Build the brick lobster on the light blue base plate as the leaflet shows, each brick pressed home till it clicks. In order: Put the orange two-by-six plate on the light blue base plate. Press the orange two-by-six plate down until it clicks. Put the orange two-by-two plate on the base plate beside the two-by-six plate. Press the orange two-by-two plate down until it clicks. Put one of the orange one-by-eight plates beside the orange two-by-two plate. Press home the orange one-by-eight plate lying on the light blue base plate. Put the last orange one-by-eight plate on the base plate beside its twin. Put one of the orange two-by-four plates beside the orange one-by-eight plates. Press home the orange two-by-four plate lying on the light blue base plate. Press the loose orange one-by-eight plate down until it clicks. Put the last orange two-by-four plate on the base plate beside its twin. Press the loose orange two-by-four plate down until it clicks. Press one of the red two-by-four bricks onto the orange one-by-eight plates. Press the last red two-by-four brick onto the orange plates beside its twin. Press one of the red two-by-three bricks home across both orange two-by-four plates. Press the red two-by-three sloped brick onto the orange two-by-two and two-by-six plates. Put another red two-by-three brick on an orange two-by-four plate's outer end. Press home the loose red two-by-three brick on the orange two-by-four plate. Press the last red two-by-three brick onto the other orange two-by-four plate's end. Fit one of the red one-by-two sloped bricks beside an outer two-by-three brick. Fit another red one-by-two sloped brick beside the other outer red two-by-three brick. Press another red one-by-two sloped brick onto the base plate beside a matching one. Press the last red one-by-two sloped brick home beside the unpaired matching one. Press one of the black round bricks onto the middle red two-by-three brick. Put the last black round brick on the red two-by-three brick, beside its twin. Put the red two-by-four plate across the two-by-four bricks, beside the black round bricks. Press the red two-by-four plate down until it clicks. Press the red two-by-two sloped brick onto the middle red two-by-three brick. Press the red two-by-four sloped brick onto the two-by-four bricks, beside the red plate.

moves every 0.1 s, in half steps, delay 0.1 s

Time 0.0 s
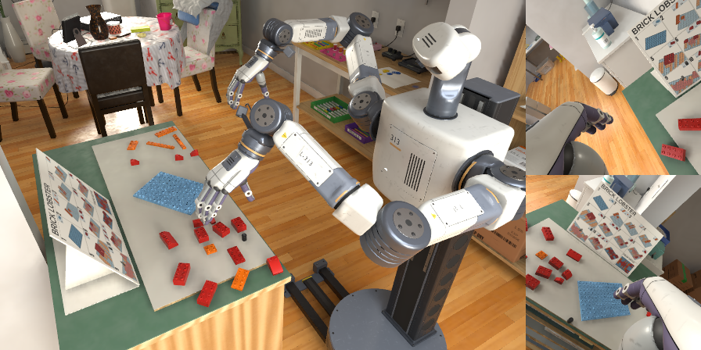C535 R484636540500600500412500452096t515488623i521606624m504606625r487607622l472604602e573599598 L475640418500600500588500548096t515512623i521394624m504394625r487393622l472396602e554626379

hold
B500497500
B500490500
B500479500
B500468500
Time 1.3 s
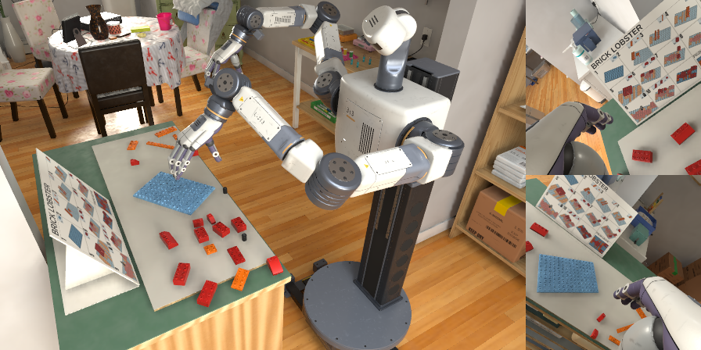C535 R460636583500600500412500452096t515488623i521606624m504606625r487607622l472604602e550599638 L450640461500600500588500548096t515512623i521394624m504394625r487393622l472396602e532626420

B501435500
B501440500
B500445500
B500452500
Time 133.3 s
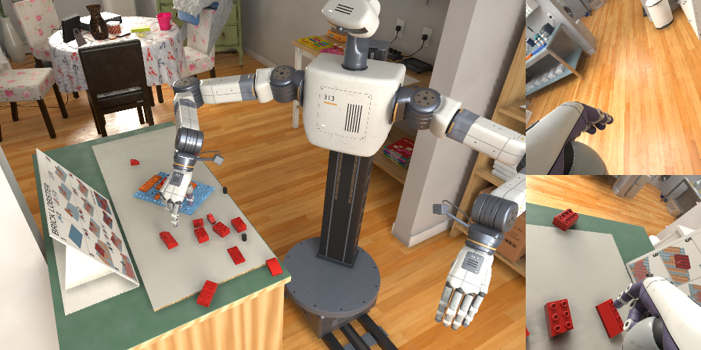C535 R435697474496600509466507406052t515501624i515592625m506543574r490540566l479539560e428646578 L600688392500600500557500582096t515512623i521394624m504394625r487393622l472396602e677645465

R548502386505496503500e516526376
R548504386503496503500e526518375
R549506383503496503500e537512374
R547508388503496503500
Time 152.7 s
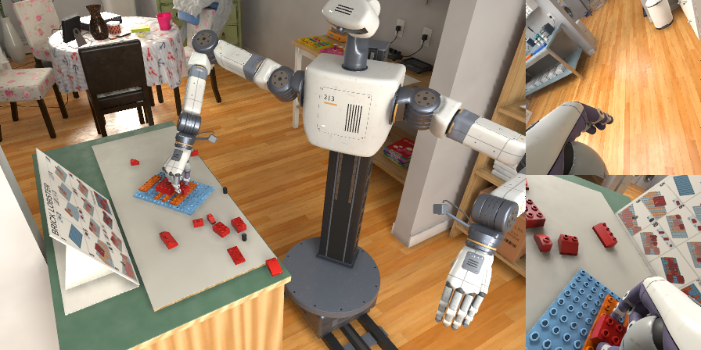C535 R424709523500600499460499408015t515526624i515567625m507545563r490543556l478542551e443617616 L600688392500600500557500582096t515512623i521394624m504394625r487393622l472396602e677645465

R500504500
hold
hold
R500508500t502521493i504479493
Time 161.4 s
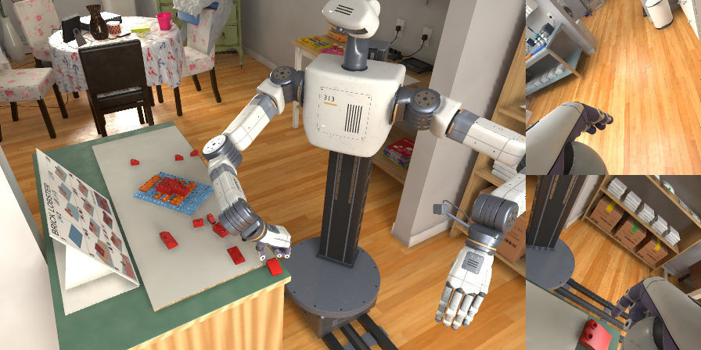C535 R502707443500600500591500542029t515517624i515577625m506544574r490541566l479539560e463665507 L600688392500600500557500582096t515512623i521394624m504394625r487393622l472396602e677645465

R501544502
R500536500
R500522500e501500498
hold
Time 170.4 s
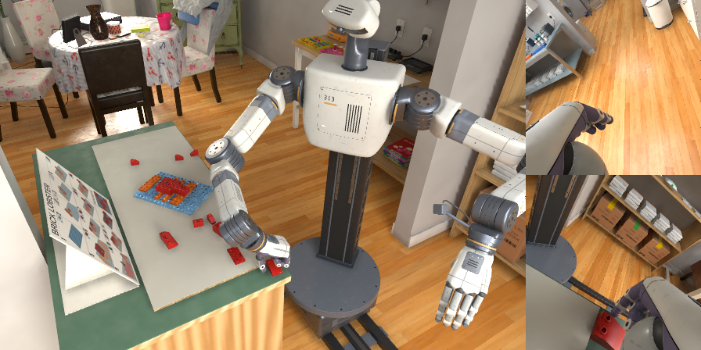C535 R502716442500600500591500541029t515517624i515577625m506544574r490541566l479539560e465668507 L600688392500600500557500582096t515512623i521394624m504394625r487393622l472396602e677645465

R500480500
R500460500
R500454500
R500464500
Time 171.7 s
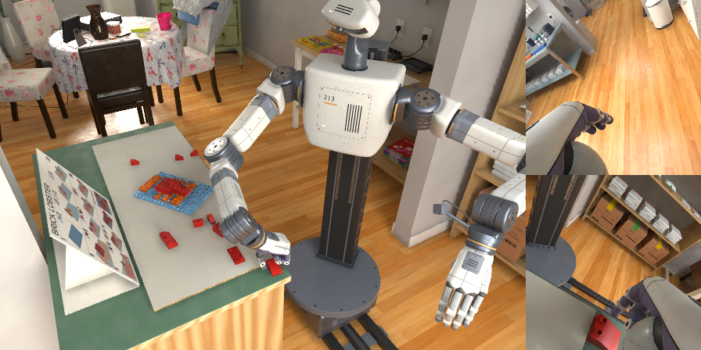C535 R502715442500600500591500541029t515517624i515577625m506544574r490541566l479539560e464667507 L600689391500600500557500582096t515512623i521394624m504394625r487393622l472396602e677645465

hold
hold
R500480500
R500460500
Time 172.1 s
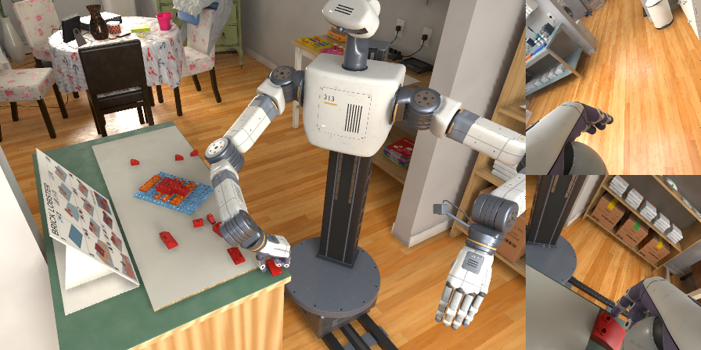C535 R502716443500600500591500541029t515517624i515577625m506544574r490541566l479539560e464668507 L600688392500600500557500582096t515512623i521394624m504394625r487393622l472396602e677645465

R500456500
R500464500
R500478500
hold
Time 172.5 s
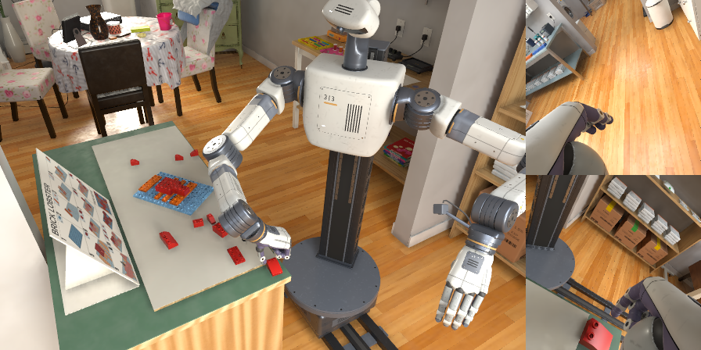C535 R502708442500600500591500541029t515517624i515577625m506544574r490541566l479539560e463665507 L600688392500600500557500582096t515512623i521394624m504394625r487393622l472396602e677645465

hold
hold
R500520500
R500540500
R500546500
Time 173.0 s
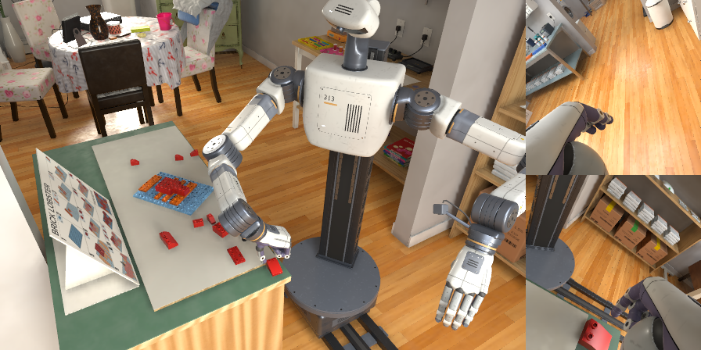C535 R502709443500600500591500541029t515517624i515577625m506544574r490541566l479539560e463665507 L600688392500600500557500582096t515512623i521394624m504394625r487393622l472396602e677645465

R499536498
R500520500
R501506502500498500500
hold
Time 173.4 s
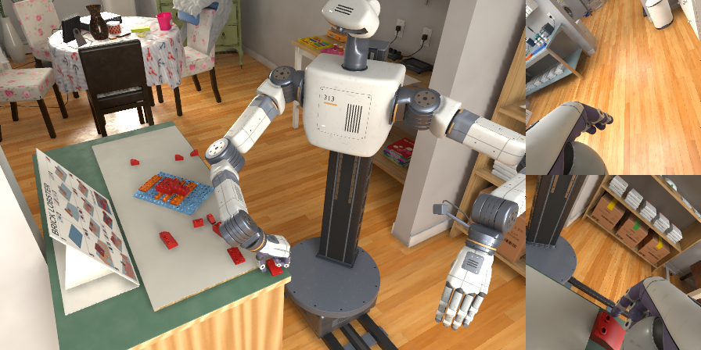C535 R502716442500600500591500541029t515517624i515577625m506544574r490541566l479539560e465668507 L600689391500600500557500582096t515512623i521394624m504394625r487393622l472396602e677645465

R500500500
R500498500
R500480500
R500460500
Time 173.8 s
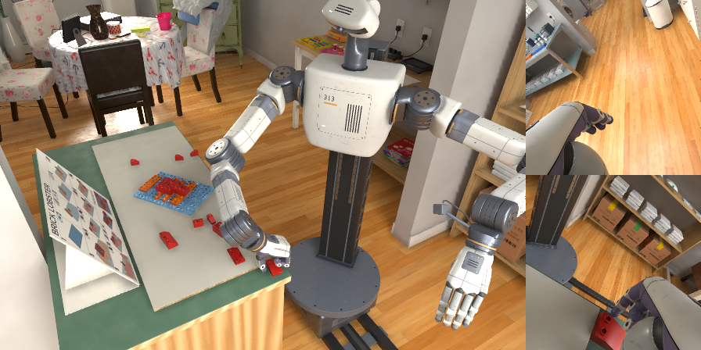C535 R502716443500600500591500542029t515517624i515577625m506544574r490541566l479539560e465668507 L600689391500600500557500582096t515512623i521394624m504394625r487393622l472396602e677645465

R500456500
R500466500e491480498
R499480498
hold
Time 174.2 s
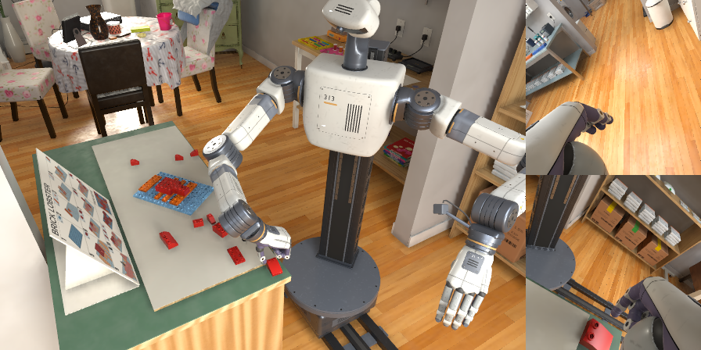C535 R502708443500600500591500542029t515517624i515577625m506544574r490541566l479539560e463665507 L600688392500600500557500582096t515512623i521394624m504394625r487393622l472396602e677645465

R500500500
hold
R500502500
R500520500
R500538500
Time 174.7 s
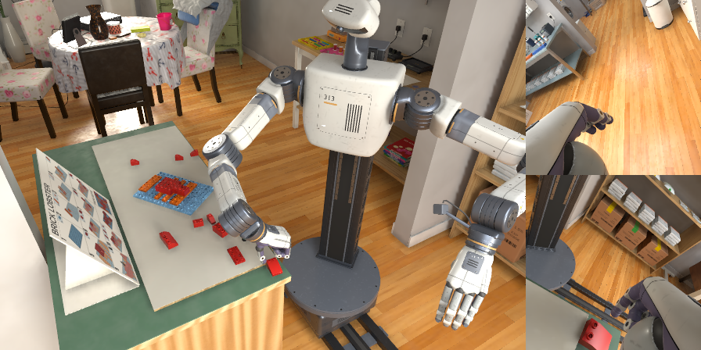C535 R502708442500600500591500542029t515517624i515577625m506544574r490541566l479539560e463664506 L600688392500600500557500582096t515512623i521394624m504394625r487393622l472396602e677645465

R500544500
R500536500
R500520500
R501508502
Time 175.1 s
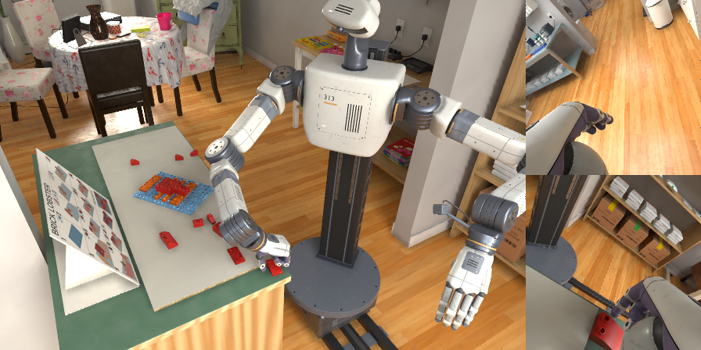C535 R502716442500600500591500542029t515517624i515577625m506544574r490541566l479539560e465667507 L600689391500600500557500582096t515512623i521394624m504394625r487393622l472396602e677645465

hold
R500500500
R499496498
R500480500
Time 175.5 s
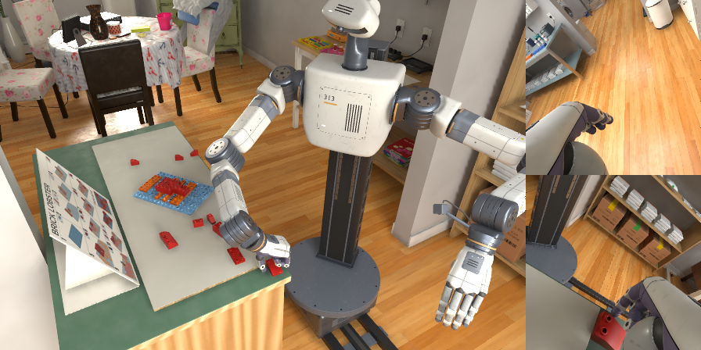C535 R502716443500600500591500542029t515517624i515577625m506544574r490541566l479539560e465668507 L600688392500600500557500582096t515512623i521394624m504394625r487393622l472396602e677645465

R500462500
R500456500
R500462500
R500480500
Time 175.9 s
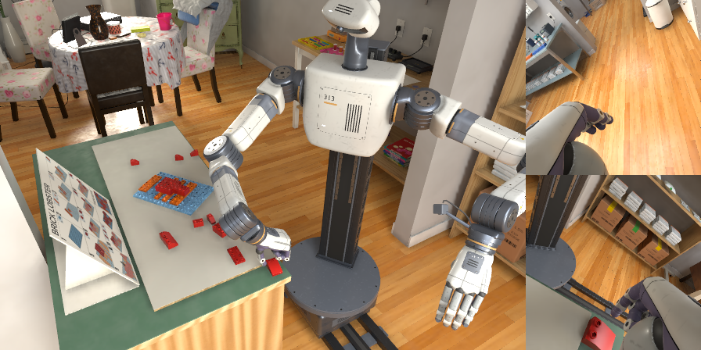C535 R502708443500600500591500542029t515517624i515577625m506544574r490541566l479539560e463665507 L600688392500600500557500582096t515512623i521394624m504394625r487393622l472396602e677645465

R500494500
hold
hold
R500520500
R500540500
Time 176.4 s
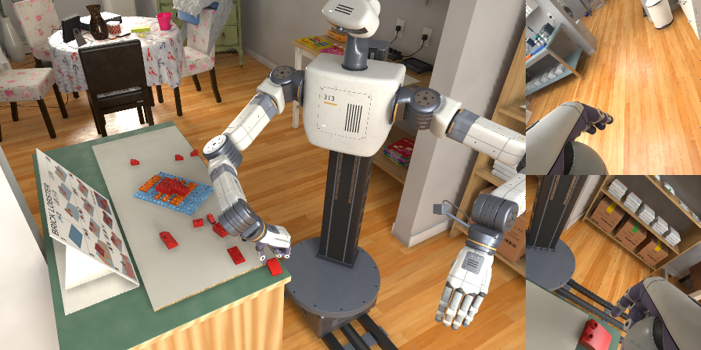C535 R502707443500600500591500542029t515517624i515577625m506544574r490541566l479539560e463664506 L600688392500600500557500582096t515512623i521394624m504394625r487393622l472396602e677645465

R500546500
R500536500
R502520499
hold
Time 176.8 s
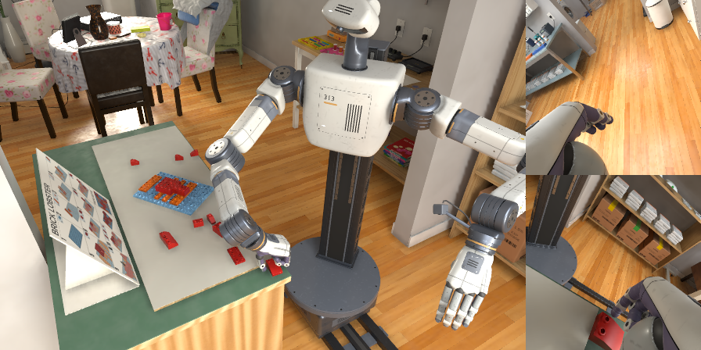C535 R502716443500600500591500542029t515517624i515577625m506544574r490541566l479539560e465668507 L600689391500600500557500582096t515512623i521394624m504394625r487393622l472396602e677645465

R500500500
hold
R498496501
R500480500
R500462500
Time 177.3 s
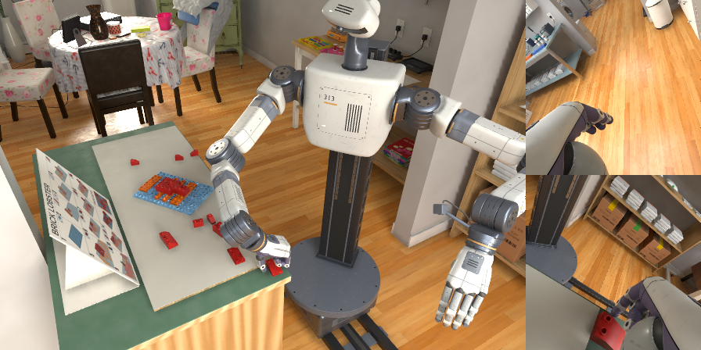C535 R502716443500600500591500542029t515517624i515577625m506544574r490541566l479539560e465668507 L600689391500600500557500582096t515512623i521394624m504394625r487393622l472396602e677645465

R500456500e489478497
R500464500
R500480500
hold
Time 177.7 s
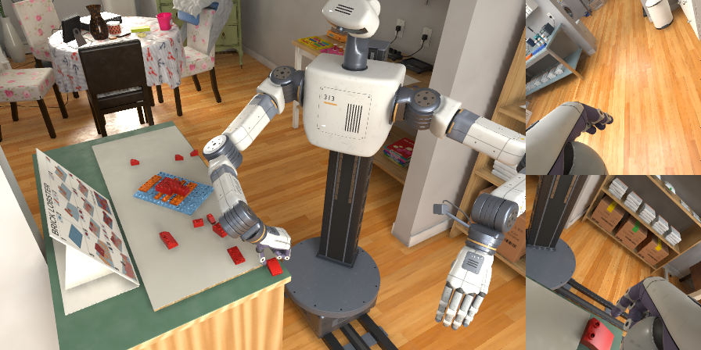C535 R502708443500600500591500542029t515517624i515577625m506544574r490541566l479539560e463664507 L600689392500600500557500582096t515512623i521394624m504394625r487393622l472396602e677645465

hold
hold
R500520500
R500538500
R500544500
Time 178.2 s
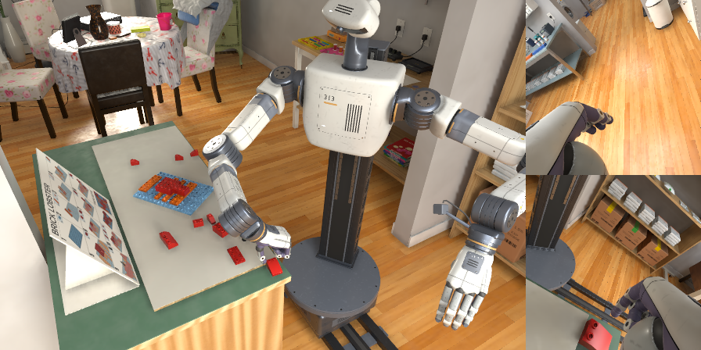C535 R502709443500600500591500542029t515517624i515577625m506544574r490541566l479539560e463665507 L600688392500600500557500582096t515512623i521394624m504394625r487393622l472396602e677645465

R499536498
R502522499
hold
hold
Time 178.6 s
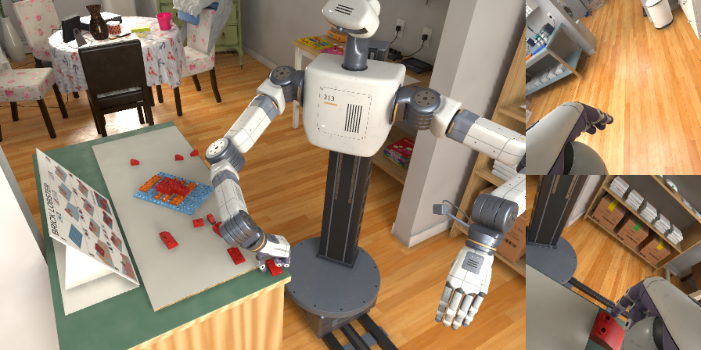C535 R502716442500600500591500542029t515517624i515577625m506544574r490541566l479539560e465668507 L600689391500600500557500582096t515512623i521394624m504394625r487393622l472396602e677645465

hold
R498480501
R498460501
R500454500
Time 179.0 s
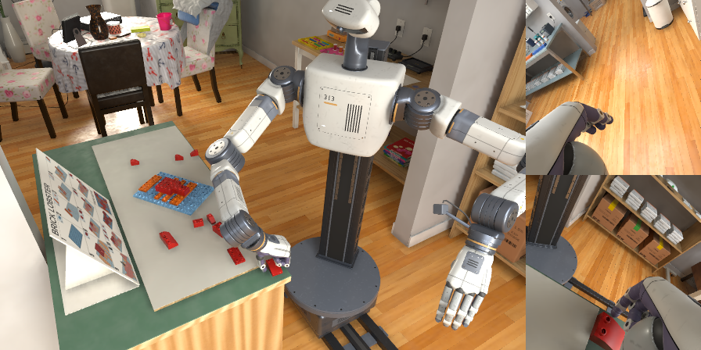C535 R502715443500600500591500542029t515517624i515577625m506544574r490541566l479539560e465667507 L600689391500600500557500582096t515512623i521394624m504394625r487393622l472396602e677645465

R502464499
R500480500
R500494500
hold
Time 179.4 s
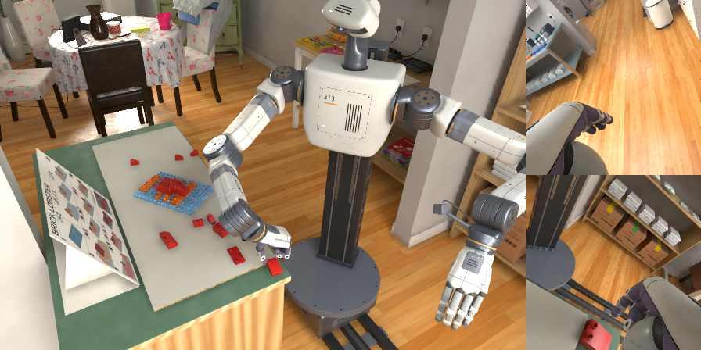C535 R502707443500600500591500542029t515517624i515577625m506544574r490541566l479539560e463665507 L600689392500600500557500582096t515512623i521394624m504394625r487393622l472396602e677645465

hold
R500520500
R500538500
R500544500
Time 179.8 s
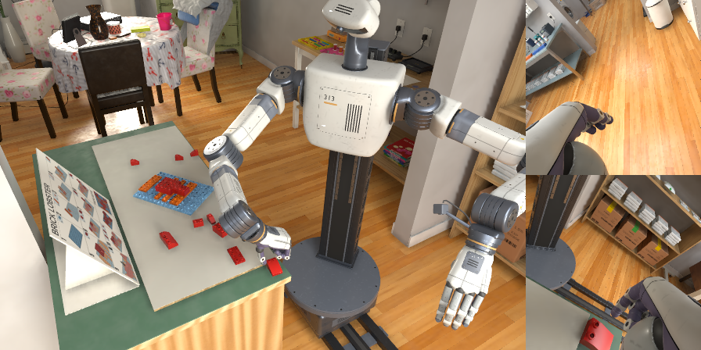C535 R502710443500600500591500542029t515517624i515577625m506544574r490541566l479539560e464665507 L600688392500600500557500582096t515512623i521394624m504394625r487393622l472396602e677645465

R499536498
R500522500
hold
hold
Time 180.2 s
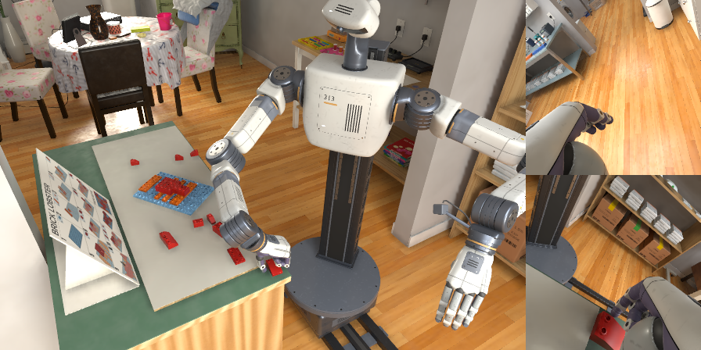C535 R502716443500600500591500542029t515517624i515577625m506544574r490541566l479539560e465668507 L600689391500600500557500582096t515512623i521394624m504394625r487393622l472396602e677645465

hold
R500480500e490486501
R500460500
R500454500
R500464500
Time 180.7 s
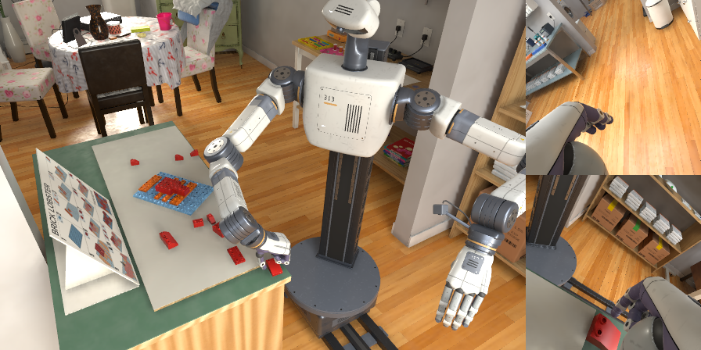C535 R502712443500600500591500542029t515517624i515577625m506544574r490541566l479539560e464666507 L600689391500600500557500582096t515512623i521394624m504394625r487393622l472396602e677645465

R500480500
hold
hold
R500520500
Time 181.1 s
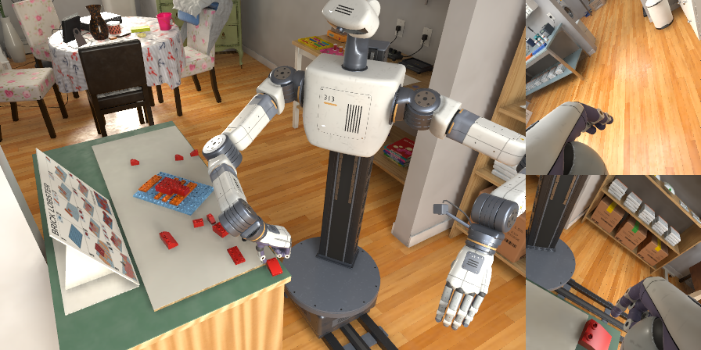C535 R502707443500600500591500542029t515517624i515577625m506544574r490541566l479539560e463664506 L600688392500600500557500582096t515512623i521394624m504394625r487393622l472396602e677645465

R500538500
R500544500
R500538500
R502522499
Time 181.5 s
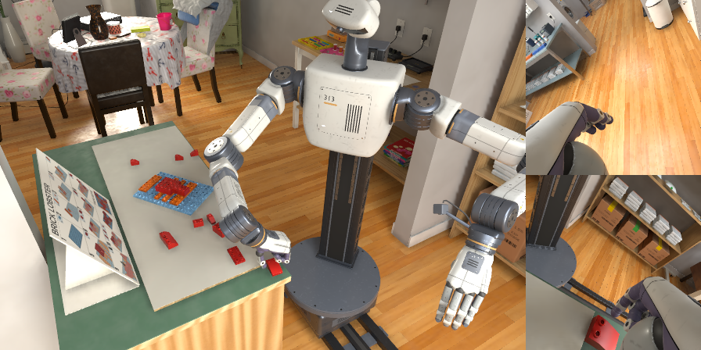C535 R502713443500600500591500542029t515517624i515577625m506544574r490541566l479539560e464667507 L600688392500600500557500582096t515512623i521394624m504394625r487393622l472396602e677645465

hold
hold
hold
Rt500505500i500496500
hold
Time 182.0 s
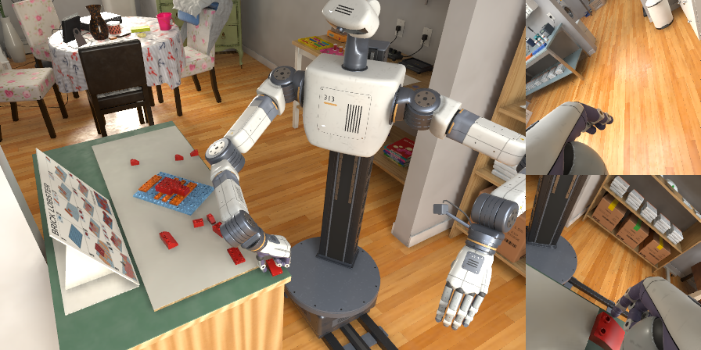C535 R502716443500600500591500542029t515517624i515577625m506544574r490541566l479539560e465668507 L600688392500600500557500582096t515512623i521394624m504394625r487393622l472396602e677645465

Ri500496500
Rt500504500i500496500
Ri500496500
Rt500503500i500496500
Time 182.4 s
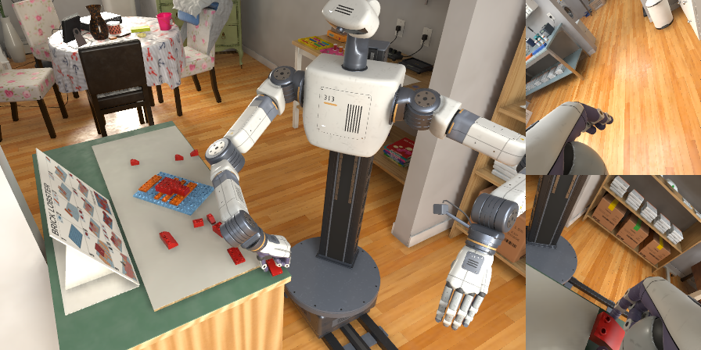C535 R502716443500600500591500542021t515522624i515572625m506544574r490541566l479539560e465668507 L600688392500600500557500582096t515512623i521394624m504394625r487393622l472396602e677645465

Rt500503500i500496500
Rt500504500i500496500
Rt500499500i500501500
Rt500506499i501494499m500500499r500500499l500500499
Rt501513497i502487497m500500497r500500497l500500497
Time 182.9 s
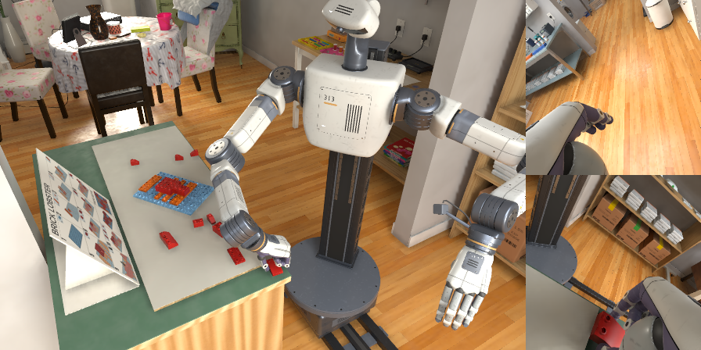C535 R502716443500600500591500542017t515525624i515569625m506544574r490541566l479539560e465668507 L600688392500600500557500582096t515512623i521394624m504394625r487393622l472396602e677645465

Rt501518495i502482495
R500492500m500500497r500500497l501500497
R500476500t501518495i502482495m500500497r500500497
R500454500m500500497l501501498
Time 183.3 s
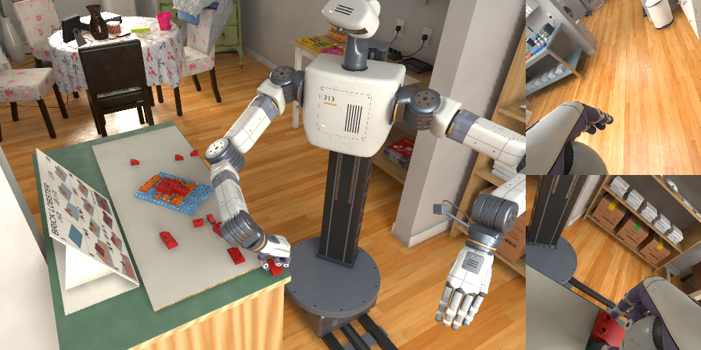C535 R502716443500600500591500542014t515527624i515568625m506544571r490541563l479539557e465668507 L600689392500600500557500582096t515512623i521394624m504394625r487393622l472396602e677645465

R500434500m500500497r500500497l500501498
R500426500t502518495m500500497l500500498
R500432500m500500497r500501497l500500498e490468494
R500444500e492470494
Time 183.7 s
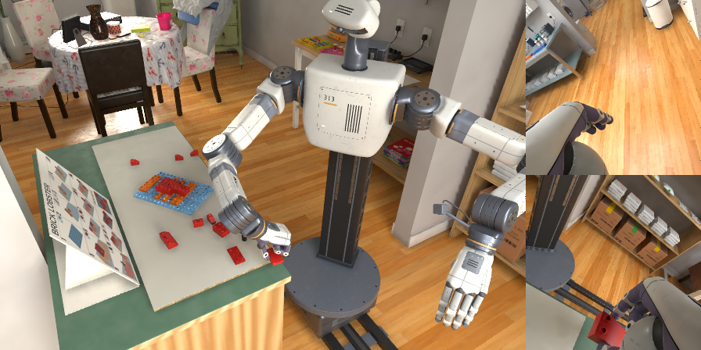C535 R502703443500600500591500542014t515526624i515567625m506544567r490540560l479540554e463663506 L600688392500600500557500582096t515512623i521394624m504394625r487393622l472396602e677645465

R498460501m500500497r500501498l500501498
R500478500
R500492500
Rm500501499r500501499l500501499
